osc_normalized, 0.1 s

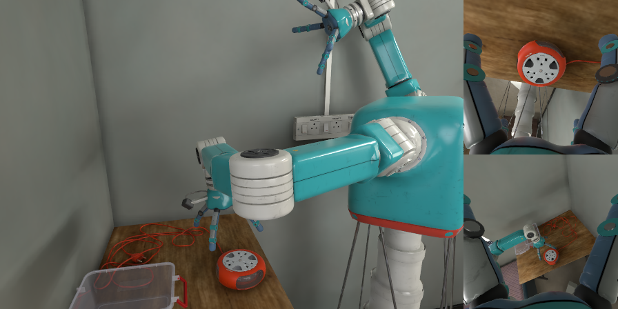R 272 138 1373, 71 55 -43, -10 -53 -84, 126, tips 0 -105 99, 104 0 100, 0 104 100, -104 0 100. L 377 367 903, -8 -13 -99, 97 21 -10, 126, tips 0 91 111, 91 0 111, 0 -90 112, -91 0 112. Camera -45 953 1293, 55 -80 -25, -83 -56 -3

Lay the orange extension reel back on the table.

[0.000, 0.000, 0.000, 0.000, 0.000, 0.000, -1.00, 0.000, 0.000, 0.000, 0.000, 0.000, 0.000, 0.000, 0.000, 0.000, 0.000, 0.000, 0.000, 0.000, 0.000, 0.000, 0.000, 0.000, 0.000, -1.00, 0.000, 0.000, 0.000, 0.000, 0.000, 0.000, 0.000, 0.000, 0.000, 0.000, 0.000, 0.000]
